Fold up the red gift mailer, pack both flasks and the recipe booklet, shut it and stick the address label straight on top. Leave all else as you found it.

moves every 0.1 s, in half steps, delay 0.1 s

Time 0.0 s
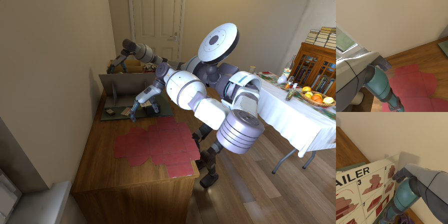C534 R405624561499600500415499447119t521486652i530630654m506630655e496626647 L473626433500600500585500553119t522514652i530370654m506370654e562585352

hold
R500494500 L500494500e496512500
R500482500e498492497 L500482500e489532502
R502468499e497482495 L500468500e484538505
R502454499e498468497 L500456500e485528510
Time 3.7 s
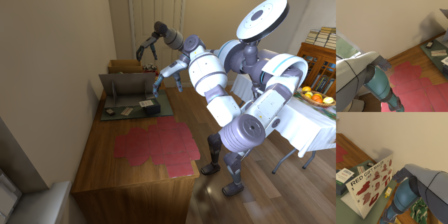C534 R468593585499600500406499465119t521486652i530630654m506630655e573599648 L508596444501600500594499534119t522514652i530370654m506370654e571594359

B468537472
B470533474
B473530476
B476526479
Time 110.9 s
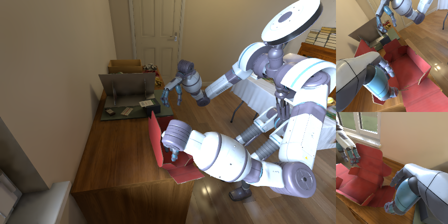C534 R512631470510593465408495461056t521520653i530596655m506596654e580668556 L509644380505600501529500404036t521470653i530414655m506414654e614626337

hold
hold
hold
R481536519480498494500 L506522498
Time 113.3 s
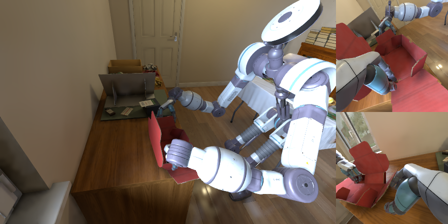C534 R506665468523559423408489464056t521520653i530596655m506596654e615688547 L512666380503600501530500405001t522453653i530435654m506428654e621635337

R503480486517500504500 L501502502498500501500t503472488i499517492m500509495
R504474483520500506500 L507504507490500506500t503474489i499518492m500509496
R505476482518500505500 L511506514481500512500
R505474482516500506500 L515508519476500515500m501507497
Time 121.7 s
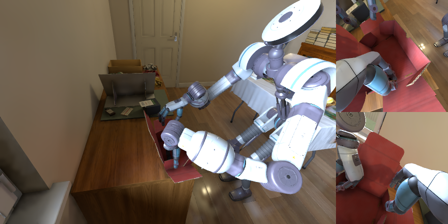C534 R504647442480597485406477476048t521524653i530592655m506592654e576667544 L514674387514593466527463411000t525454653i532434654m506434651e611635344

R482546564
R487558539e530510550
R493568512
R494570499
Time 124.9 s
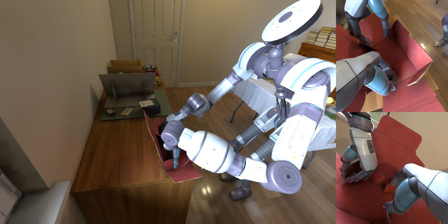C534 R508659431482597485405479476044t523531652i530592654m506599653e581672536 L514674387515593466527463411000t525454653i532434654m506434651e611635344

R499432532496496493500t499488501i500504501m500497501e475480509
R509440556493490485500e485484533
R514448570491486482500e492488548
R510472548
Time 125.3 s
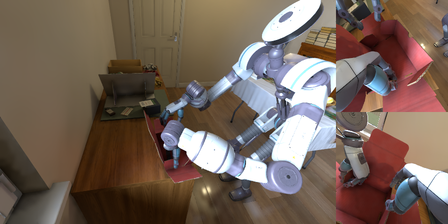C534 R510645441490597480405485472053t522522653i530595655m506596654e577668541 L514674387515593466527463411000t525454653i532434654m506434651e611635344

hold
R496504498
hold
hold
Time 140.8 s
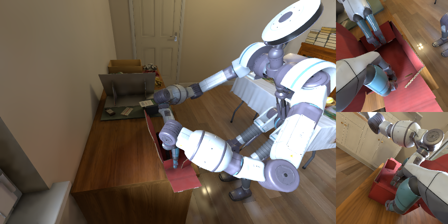C534 R508667435505598479522479405055t522527653i530601654m506603654e562650554 L513674388517592464526461412000t525454652i532435654m506435651e609634345

R495514503
R496518505m500499500
R496518505i500497500m500498500
R496516505t500502500i500496500
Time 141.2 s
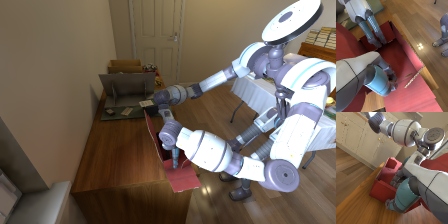C534 R508669436505598479522478405051t522530653i530600654m506602654e562651555 L513674388517592464526461412000t525454652i532435654m506435651e609634345

R494514506t500502500m500498500
R494512506t500502500i500496500m500498500
R496510505t500502500
R496506505i500496500m500498500
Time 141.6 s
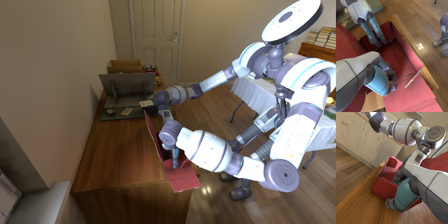C534 R507671437505598479522478405047t522532653i530598654m506600655e563651555 L513674388517592465526461412000t525454652i532435654m506435651e609634345

R496506505t500502500i500496500m500498500
R494504506
R494504506503500501500i500495500m500498500
R495502503511500502500
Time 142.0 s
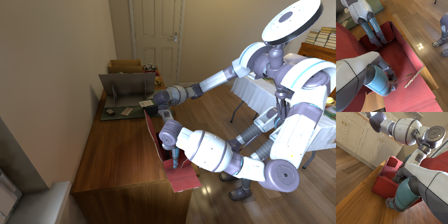C534 R507671438505598479522479405046t522533653i530599655m506600655e563651556 L513674388517592465526461412000t525454652i532435654m506435651e609634345

R497502499521500503500
R496502498518500503500m500498499
hold
hold
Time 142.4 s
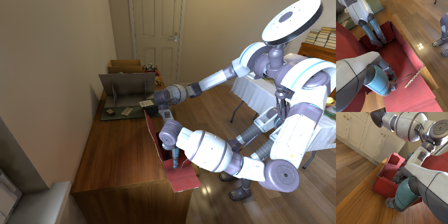C534 R507671438503599489522489403045t522533653i530598655m506599654e560648554 L513674388517592465526461411000t525454652i532435654m506435651e609634345

hold
hold
hold
hold
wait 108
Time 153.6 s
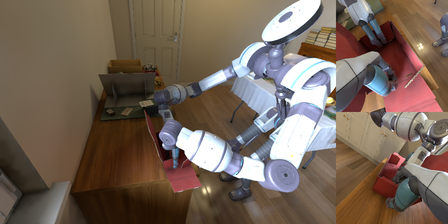C534 R507671438503599489522489403045t522533653i530598655m506599654e560648554 L513674388517592465526461411000t525454652i532435654m506435651e609634345

R497502495496500500500m500498500
R499500491490500499500t500496500m500497500
R501500487486500497500t499490500i500497499m500497500
R500498486488500496500t499488501i500499500m500497501
R500500488491500496500m500498500
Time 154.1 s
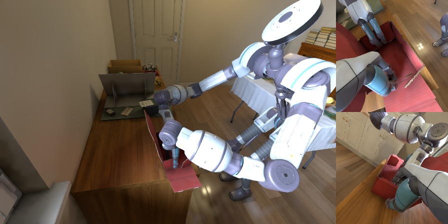C534 R508670436504598482522482404048t521527653i530595654m506597654e562651554 L513674388517592464526461412000t525454652i532435654m506435651e609634345

R497502495t500495500m500499500
hold
Rt501503500i500498500
Rt500505500i500495500
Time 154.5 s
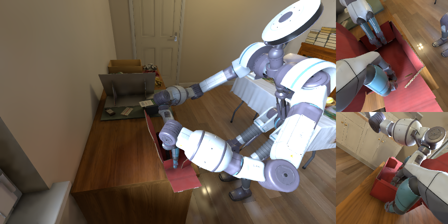C534 R508670435505598479522479405054t521521653i530596655m506596654e563651554 L513674388517592464526461412000t525454652i532435654m506435651e609634345

Ri500499500
Rt500504500
Rt500504500
Rt500504500
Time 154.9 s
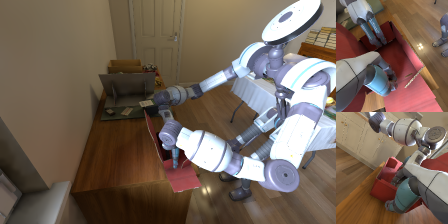C534 R508670435505598479522479405048t521526653i530595655m506596654e563651554 L513674388517592464526461412000t525454652i532435654m506435651e609634345

Rt500504500
Rt500504500
Rt500499500i500499500
Rt501509498i500492499m500496499
Rt502520494i499484497m500492498
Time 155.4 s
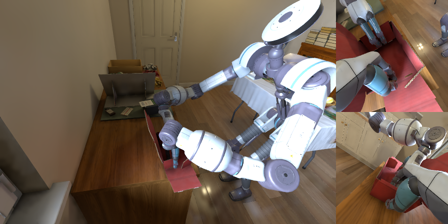C534 R508670435505598479522479405046t521529653i530595655m506596654e563651554 L513674388517592464526461412000t525454652i532435654m506435651e609634345

Rt503529491i499480496m500490498
hold
Rt502527491i500488497m500494499
R499498491500500500500t501526492i500489497m500495499
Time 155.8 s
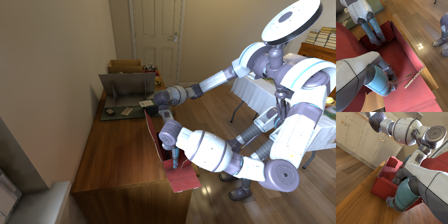C534 R508670436505598480521479405026t523537651i529583653m506586652e563651555 L513674387517592464526461412000t525455652i532435654m506435651e610634345

Rt501526492i500488497m500495499
Ri500487497
Rt501526491i500488497
R497498492
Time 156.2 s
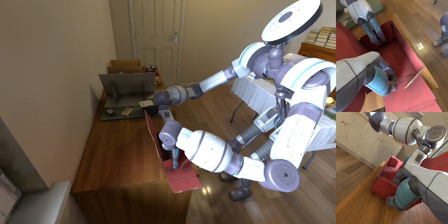C534 R508670436505598480521479404023t523539652i530581653m506583652e563651555 L513674387517592464526461412000t525455652i532435654m506435651e610634345

R498500494
R498502497
R496504498t500525491
R496504500
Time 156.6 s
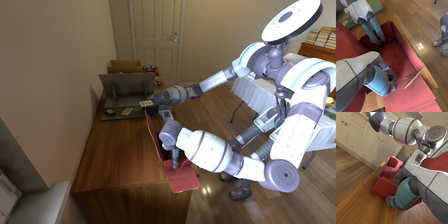C534 R508671437505598480521479405022t523540652i530582653m506583652e563651555 L513674387516592464526461412000t525455652i532435654m506435651e610634345

R497506502
R495506503t500525492i500485496m500494499
R495506503i500484496
R494504506503500501500
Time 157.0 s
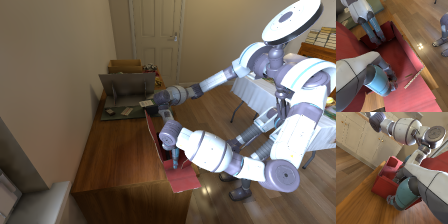C534 R508671437505598479521479405021t523543652i530583654m506584653e563652556 L513674387516592464526461412000t525455652i532435654m506435651e610634345

R495504503513500501500t500522492i500483495m501492498
R496506500521500503500
R496506500518500503500
hold
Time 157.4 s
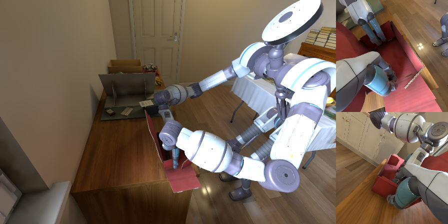C534 R507670437503599488522488403020t522544652i530583654m506584653e560649554 L513674387516592465526461411000t525455652i532435654m506435651e610634345

hold
R495508503503500501500
Rt499520492i499482495m500491497
hold
hold
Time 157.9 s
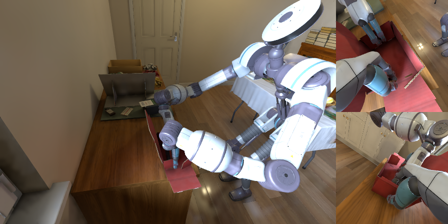C534 R508670437502599489522488403020t522544652i530583654m506584653e560648554 L513674387516592464526461412000t525455652i532435654m506435651e610634345

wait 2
Rt500510497i500491498m500495499
Rt501500500i500499500m500499500
Rt500499500i500501500m500501500
hold
Rt500499500i500499500m500500499
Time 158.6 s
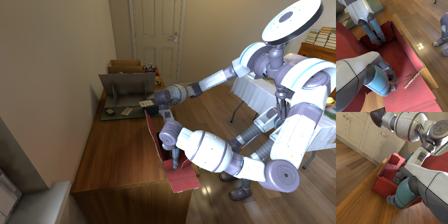C534 R507670438502599489522489403024t522542652i530586654m506587653e560648554 L513674387516592464526461412000t525455652i532435654m506435651e610634345

R495508503i500499500
R495508503t500497500i500501500m500501500
Ri500500499
hold
hold
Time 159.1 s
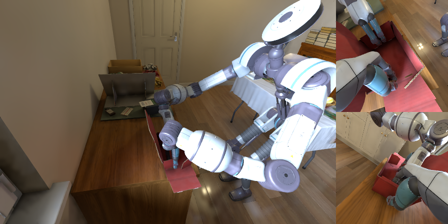C534 R507670438502599489522489403030t522539652i530589654m506589653e560648554 L513674387516592464526461412000t525455652i532435654m506435651e610634345

R496508498
R497512492i500497500
R499514491t499498501i500502500m500502501
Rt499500501
Ri500503501
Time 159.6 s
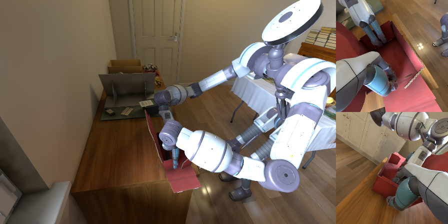C534 R508672437502599490522489403032t522538652i530590654m506590654e560649553 L513674387516592464526461412000t525455652i532435654m506435651e610634345

Rm500501501
Rt500503500i500501500
hold
Rt500499500
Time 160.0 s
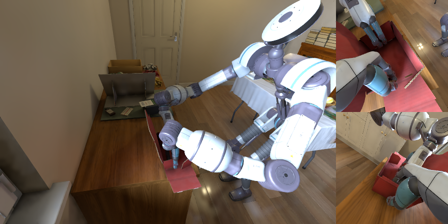C534 R508672437502599490522489403032t521540653i530592654m506593655e560649554 L513674387516592464526461412000t525455652i532435654m506435651e610634345

Rt501508497i500492499m500496498
Rt502519494i500485498m500492498
Rt503527490i499480496m500489497
Ri499484496
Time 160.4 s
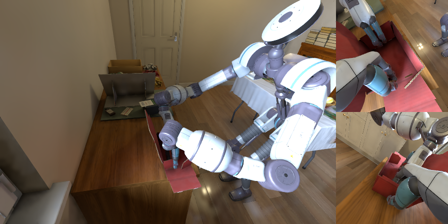C534 R507672437502599490522490403022t522544652i530585654m506587653e560649554 L513674387516592464526461412000t525455652i532435654m506435651e610634345

Rt503525490i499485496m500494498
hold
Rm501494499
hold
hold
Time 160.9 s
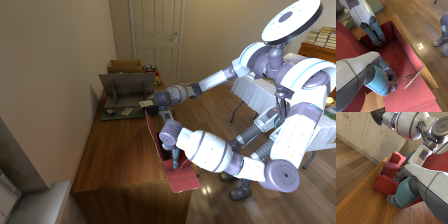C534 R507672437502599490522490403019t522545651i529584654m506585654e560649554 L513674387516592464526461412000t525455652i532435654m506435651e610634345

hold
R498498497
R496498498
R497496499
R496496500
R497494502t502525491i500485496m500494498
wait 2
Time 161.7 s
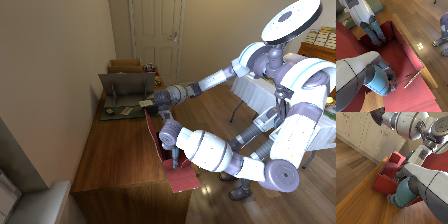C534 R507672438502599490522490403018t522546651i530585654m506586654e560649554 L513674387516592465526461411000t525455652i532435654m506435651e610634345

Ri500482495m500491497
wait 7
R495496503
R495494508
R495494510
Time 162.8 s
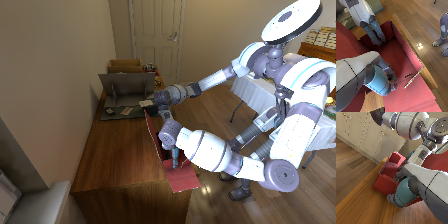C534 R507672438502599490522490403018t522547652i530585654m506586654e560649555 L513674387517592465526461411000t525455652i532435654m506435651e609634345

R496494512
R494494513
R494494513
R494494513t502521492i500480494m500489497
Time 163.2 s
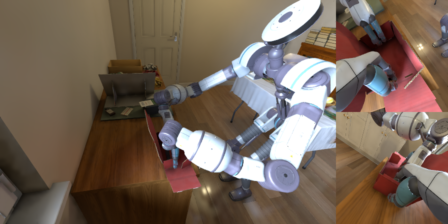C534 R507671439502599490522489403017t521549651i530586655m506587654e560648555 L513674388517592465526462411000t525455652i532435654m506435651e609634345

hold
Rt503521490i499480494m501489496
R495496508
Re496490509
hold
